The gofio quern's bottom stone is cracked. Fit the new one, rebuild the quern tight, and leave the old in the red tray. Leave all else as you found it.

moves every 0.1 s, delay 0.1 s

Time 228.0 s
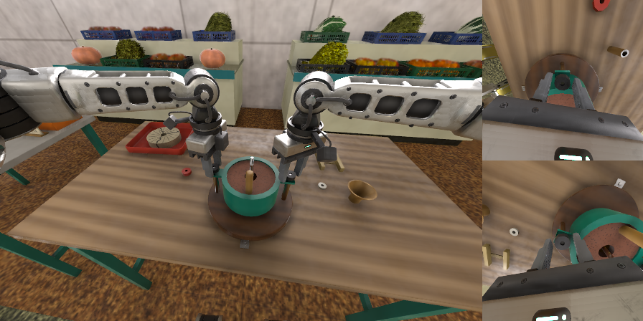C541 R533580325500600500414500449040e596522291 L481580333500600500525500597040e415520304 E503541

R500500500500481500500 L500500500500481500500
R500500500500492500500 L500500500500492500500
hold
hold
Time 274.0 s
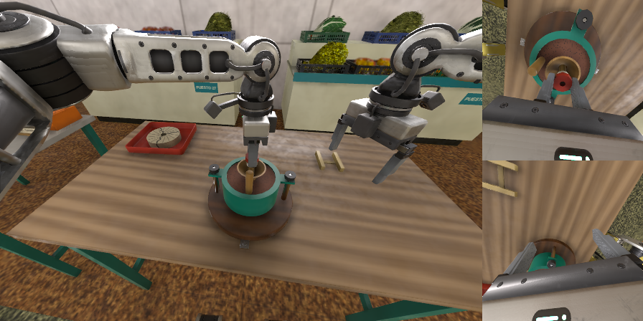C541 R565563321500600500536500407110e614508267 L507568329500600500500500600032e438510308 E503541

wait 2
L500500500500523500500
L500500500500546500500
L500500500500555500500
L500500500500555500500
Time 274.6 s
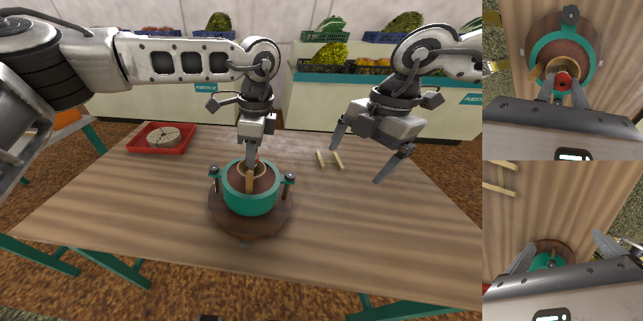C541 R565563321500600500536500407110e614508267 L507568329500600500532500595031e438512308 E503541

L500500500500555500500
L500500500500555500500
L500500500500555500500
L500500500500555500500
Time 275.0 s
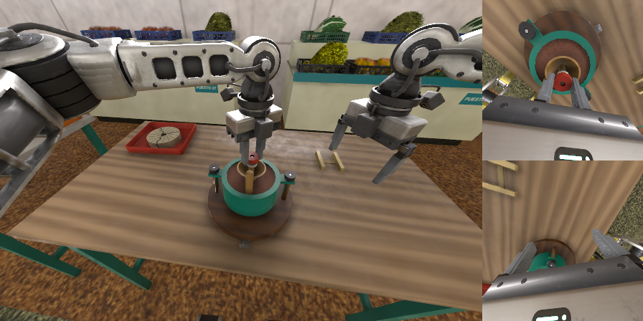C541 R565563321500600500536500407110e614508267 L507568329500600500591500540031e438515309 E503541

L500500500500555500500
L500500500500556500500
L500500500500556500500
L500500500500555500500
